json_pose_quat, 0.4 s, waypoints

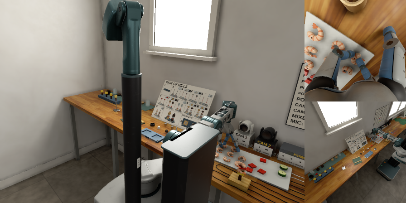R -21 -664 881, -5 9 -99, -15 -98 -8, 12, tips 0 -15 157, 104 0 152, 0 16 158, -107 0 151. Base. Camera -427 483 1558, 64 -70 -33, -73 -68 2
{"arm": {"position": [-0.021, -0.664, 0.881], "rotation": [0.042, -0.996, 0.076, 0.027], "gripper": 0.012, "thumb": [0.000, -0.015, 0.157], "index": [0.104, 0.000, 0.152], "middle": [0.000, 0.016, 0.158], "ring": [-0.107, 0.000, 0.151]}, "base": [0.000, 0.000, 0.000]}

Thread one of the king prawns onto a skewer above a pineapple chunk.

{"arm": {"position": [-0.014, -0.657, 0.947], "rotation": [0.005, -0.996, 0.089, 0.002], "gripper": 0.000, "thumb": [0.000, -0.010, 0.155], "index": [0.102, 0.000, 0.153], "middle": [0.000, 0.007, 0.154], "ring": [-0.103, 0.000, 0.153]}}
